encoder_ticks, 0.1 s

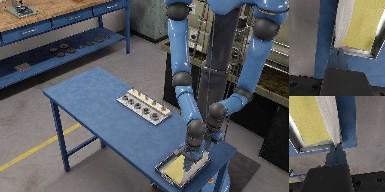R joints -31 39 55 -5 -89 -131, 631 72 114, 9 -3 -100, 31 95 0, 2. L joints -14 2 111 0 -107 -4, 476 123 116, 8 -2 -100, -31 -95 0, 2. Torso joints 795. Base. Camera 1496 242 1141, -73 -33 -59, -43 90 3
1700,2495,2676,1991,1031,552,2,1884,2073,3307,2044,832,2004,2,795,0,0,2048

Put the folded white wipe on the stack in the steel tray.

1712,2469,2704,1996,1032,540,0,1860,2073,3292,2042,842,2028,0,796,0,0,2048
